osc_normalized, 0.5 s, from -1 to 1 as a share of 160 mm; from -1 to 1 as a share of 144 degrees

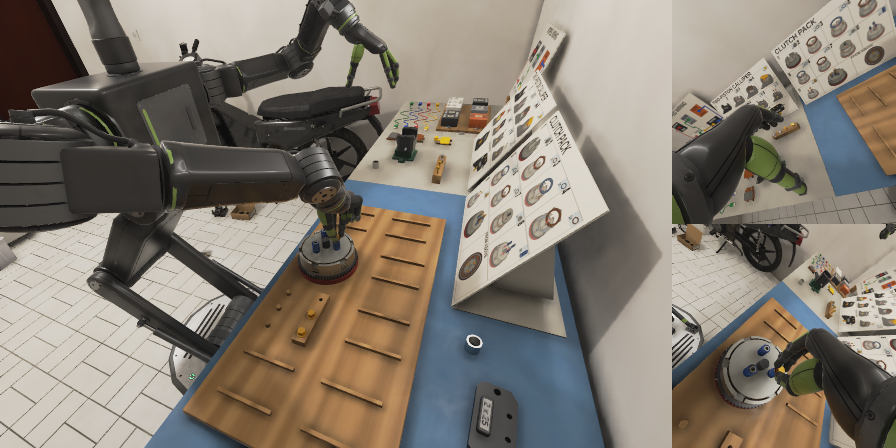R 479 -92 106, 0 0 -100, 5 100 0, 4, tips 14 39 124, 23 56 126, 6 59 126, -10 43 56, -22 42 51. L 496 292 317, 0 0 -100, -100 0 0, 96, tips 15 12 123, 21 -106 124, 4 -106 125, -13 -107 122, -28 -104 102. Base. Camera 624 -566 505, -23 77 -60, 97 24 -7

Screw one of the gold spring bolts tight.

[0.000, 0.000, 0.000, 0.000, 0.000, 0.000, 0.65, -0.043, -0.140, 0.032, 0.012, 0.094, 0.013, 0.005, 0.105, 0.028, 0.000, 0.000, 0.000, -0.002, 0.000, 0.007, -0.002, 0.000, 0.001, 0.000, 0.000, 0.000, -1.00, 0.000, 0.000, 0.000, 0.000, 0.000, 0.000, 0.000, 0.000, 0.000, 0.000, 0.000, 0.000, 0.000, 0.000, 0.000, 0.000, 0.000, 0.000]
